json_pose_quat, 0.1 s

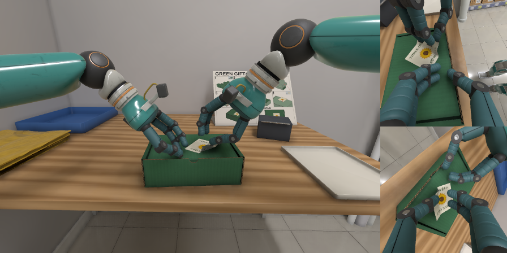R 573 -48 120, 25 55 -80, 53 61 59, 15, tips 0 -17 146, 12 15 147, -12 15 147. L 558 27 93, 2 -68 -73, -98 12 -14, 12, tips 0 15 146, 12 -14 146, -12 -14 146. Base. Head 0 18. Camera 200 -1 261, 95 0 -31, 0 -100 0
{"right": {"position": [0.573, -0.048, 0.120], "rotation": [0.032, 0.309, 0.896, 0.318], "gripper": 0.015, "thumb": [0.000, -0.017, 0.146], "index": [0.012, 0.015, 0.147], "middle": [-0.012, 0.015, 0.147]}, "left": {"position": [0.558, 0.027, 0.093], "rotation": [0.227, 0.598, -0.712, 0.290], "gripper": 0.012, "thumb": [0.000, 0.015, 0.146], "index": [0.012, -0.014, 0.146], "middle": [-0.012, -0.014, 0.146]}, "base": [0.000, 0.000, 0.000], "head": [-0.001, 0.315]}

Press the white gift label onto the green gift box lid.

{"right": {"position": [0.576, -0.043, 0.117], "rotation": [0.027, 0.312, 0.901, 0.299], "gripper": 0.012, "thumb": [0.000, -0.014, 0.145]}, "left": {"position": [0.556, 0.026, 0.084], "rotation": [0.231, 0.600, -0.712, 0.283], "gripper": 0.011, "middle": [-0.012, -0.013, 0.147]}}
